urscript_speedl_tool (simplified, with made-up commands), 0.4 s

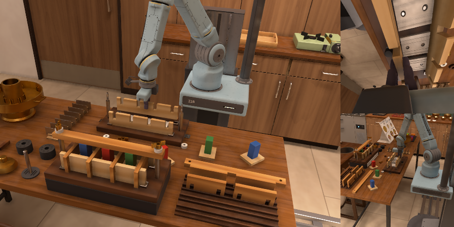R -67 610 1088, 1 100 0, -24 0 -97, 11. Base. Camera 704, 3 51 86, 100 -5 0

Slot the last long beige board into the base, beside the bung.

speedl(in_tool([0.000, 0.000, 0.012, 0.00, 0.00, 0.00]), a=5)
rq_move(255)
set_base([0.000, 0.000, 0.000])
